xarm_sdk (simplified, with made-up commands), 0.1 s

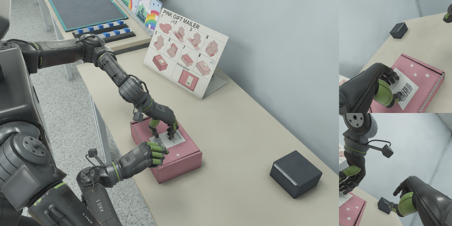R 392 -155 992, 83 1 -55, 55 0 83, 9, tips 15 30 125, 15 65 125, 7 43 74, -10 40 66, -21 39 59. L 464 -1 911, -3 1 -100, -94 33 3, 32, tips 13 -23 123, 23 -71 127, 4 -68 125, -13 -68 121, -28 -70 109. Base. Camera 147 -746 1733, 31 68 -66, 91 -42 -1
right.set_servo_cartesian([391.7, -154.9, 991.7, 123.5, -0.1, 90.3])
right.set_gripper_position(81)
right.move_thumb(14.9, 29.7, 124.5)
right.move_index(15.3, 64.5, 125.3)
right.move_middle(6.5, 43.2, 73.8)
right.move_ring(-10.1, 40.2, 65.9)
right.move_little(-21.2, 39.2, 59.4)
left.set_servo_cartesian([463.8, -1.1, 911.3, 178.4, -0.1, -109.6])
left.set_gripper_position(279)
left.move_thumb(12.9, -23.1, 123.3)
left.move_index(22.9, -71.0, 127.3)
left.move_middle(3.5, -68.3, 125.2)
left.move_ring(-12.6, -67.7, 121.3)
left.move_little(-27.6, -70.1, 109.5)
base.move(0.0, 0.0, 0.0)

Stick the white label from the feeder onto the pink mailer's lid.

right.set_servo_cartesian([392.3, -155.1, 991.5, 123.5, 0.0, 90.3])
right.set_gripper_position(84)
right.move_thumb(14.8, 29.7, 124.5)
right.move_index(15.1, 64.1, 125.2)
right.move_middle(6.4, 43.0, 73.4)
right.move_ring(-10.1, 40.1, 65.8)
right.move_little(-21.6, 39.3, 58.8)
left.set_servo_cartesian([458.3, -0.5, 904.5, 178.1, 0.0, -109.1])
left.set_gripper_position(271)
left.move_thumb(13.3, -23.6, 123.9)
left.move_index(22.3, -69.9, 126.3)
left.move_middle(3.5, -68.9, 125.2)
left.move_ring(-12.6, -68.0, 121.3)
left.move_little(-27.6, -70.3, 109.4)
